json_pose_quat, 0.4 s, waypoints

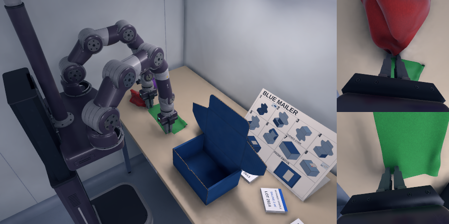R 406 -67 14, 1 0 -100, 100 0 1, 12. L 421 169 14, 0 0 -100, 100 -1 0, 14. Base. Camera -64 -870 951, 38 65 -66, 85 -53 -3
{"right": {"position": [0.406, -0.067, 0.014], "rotation": [0.004, 0.707, 0.708, 0.001], "gripper": 0.012}, "left": {"position": [0.421, 0.169, 0.014], "rotation": [0.000, 0.710, 0.704, -0.001], "gripper": 0.014}, "base": [0.000, 0.000, 0.000]}

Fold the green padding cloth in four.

{"right": {"position": [0.406, -0.067, 0.011], "rotation": [0.003, 0.707, 0.707, -0.003], "gripper": 0.005}, "left": {"position": [0.420, 0.169, 0.011], "rotation": [-0.003, 0.710, 0.704, -0.002], "gripper": 0.009}}
